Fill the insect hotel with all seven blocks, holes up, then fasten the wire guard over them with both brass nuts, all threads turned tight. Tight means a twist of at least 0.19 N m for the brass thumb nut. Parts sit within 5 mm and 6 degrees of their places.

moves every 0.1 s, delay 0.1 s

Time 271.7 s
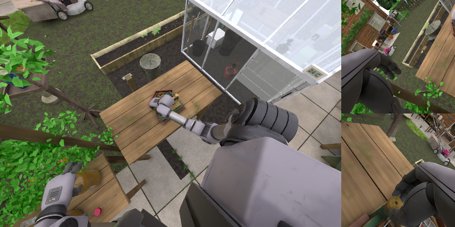C569 R474710338500600499418500557021t514529624i522565625m505564625r488541557l473538553e558653277 L410634230471594518518524405072t515496624i524410626m505410625r489460566l473462559e479650175 E440569

R499499500501555499500
R499500501501557499500
R499500501501556499500
R500499501501555499500
R500499501501556499500
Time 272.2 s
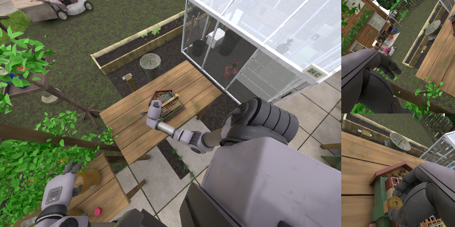C569 R474710338499600499504501600021t515529624i522565625m505564624r488542556l472539551e542652266 L411634230471594518518524405072t515496624i524410626m505410625r489460566l473462559e479650175 E440569

R500499501500551499500
R500499501500534499500
R500499501500513498500
Rt507533487r500501500l500501500
hold
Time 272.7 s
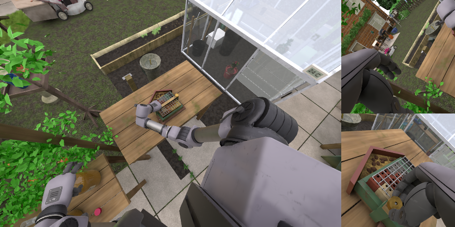C569 R474710338500600500559500580021t514529624i522565625m505564625r488542556l472540551e525647272 L410634230471594518518524405072t515496624i524410626m505410625r489460566l473462559e479650175 E440569

R501499501500503500500
R501500501500518500500
R501500501500531500500
R500499501500525499500
Rt508533486
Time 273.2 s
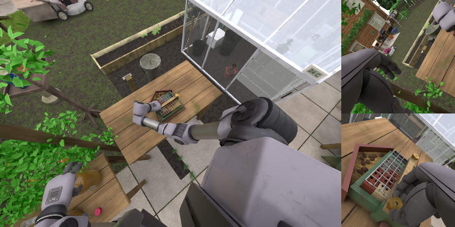C569 R474710338499600500579501561021t513528624i522565625m505564625r488543556l472540551e520644276 L410634230471594518518524405072t515496624i524410626m505410625r489460566l473462559e479650175 E440569

R501500500
hold
R501500500500504500500
R501500500500518500500t510534486
R501500500500531500500
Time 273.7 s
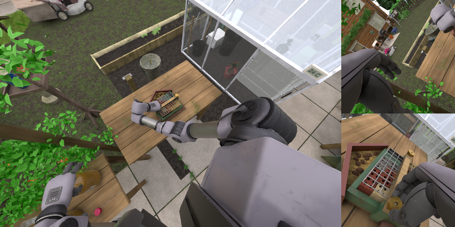C569 R474710338500600500584500554021t513528624i522565625m505564625r488543556l472540551e517642278 L410634230471594518518524405072t515496624i524410626m505410625r489460566l473462559e479650175 E440569

R501499500500524500500
hold
hold
hold
R501500500500519500500
